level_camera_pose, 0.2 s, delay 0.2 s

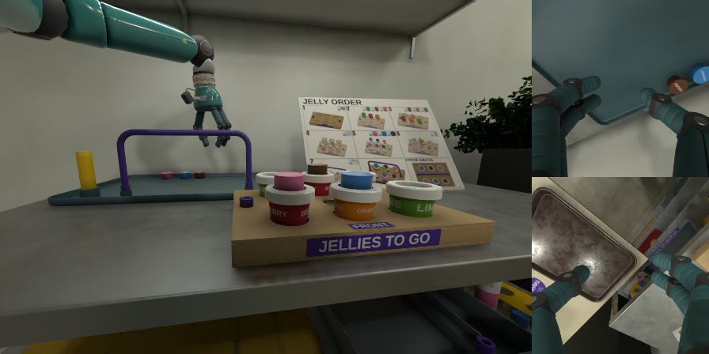R 373 -119 2, 0 100 0, -74 0 68, 67, tips 0 -43 145, 12 42 146, -12 42 147. L -157 -12 578, 7 99 12, -88 1 48, 41, tips 0 30 145, 12 -29 147, -12 -29 147. Base. Head 43 9. Camera 121, 0 16 99, 100 0 0
R593470251500600500426500568067t500500500i500500500m500500500 L461497395507599512412501548041t500500500i500500500m500500500 B500500500 E500500

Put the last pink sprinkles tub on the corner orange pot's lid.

R593470251500600500426500568068m500501500 L439503406506599513409500541042
